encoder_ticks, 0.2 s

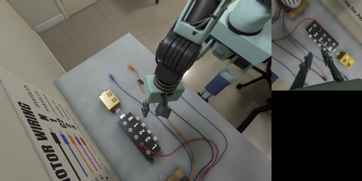R joints 16 33 20 106 -13 31 -48, 571 21 115, 22 7 -97, 84 -52 15, 38. Torso joints 355. Camera 691 84 620, -24 -31 -92, -76 65 -2
2226,2421,2275,3250,1904,2403,1496,38,355

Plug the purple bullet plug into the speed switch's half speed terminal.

2139,2398,2209,3270,1820,2453,1550,38,355
